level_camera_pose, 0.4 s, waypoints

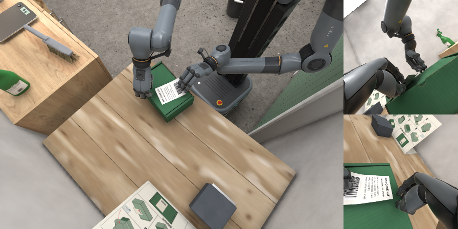R -107 659 346, 5 99 17, -22 17 -96, 10, tips 16 34 123, 25 60 124, 6 60 124, -14 61 121. L 29 658 363, -60 58 -55, 43 82 39, 0, tips 17 -38 123, 24 -53 123, 6 -51 124, -13 -48 121. Base. Camera 754, -2 94 34, 100 2 0
R473665337505599517478517404010t500500500i500500500m500500500r500500500 L507664341440558445543582539000t500500500i500500500m500500500r500500500 B500500500

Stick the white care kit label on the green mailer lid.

R473666336505598517478518404013i501508503 L507665340440557445542582539000t501492497i500504498m500502499r500502499
